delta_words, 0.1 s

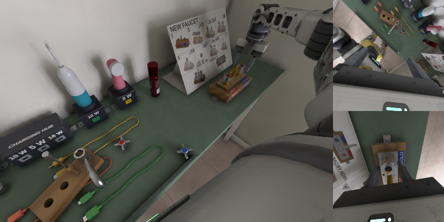R 356 363 578, 0 100 -1, 76 0 -65, 49. L -172 -61 77, 0 100 0, 28 0 96, 110. Base. Head -30 50. Camera 467, 0 77 64, 100 0 0

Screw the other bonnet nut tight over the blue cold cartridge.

R right 0 ccw 29 L right 0 B500500500
